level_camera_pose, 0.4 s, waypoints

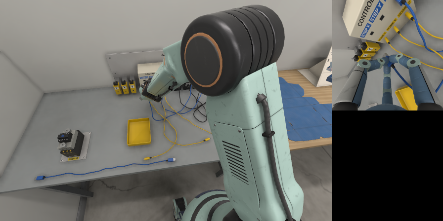R -106 556 531, -24 72 65, 28 69 -67, 6, tips 0 -6 144, 12 5 145, -13 6 145. Base. Head -8 54. Camera 1542, 0 81 59, 100 0 0
R474639383476572565528569433006t500500500i500500500m500500500 B500500500 E500500

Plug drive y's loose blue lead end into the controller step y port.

R483640397487564576508577436000t500503499i480495489m521495488
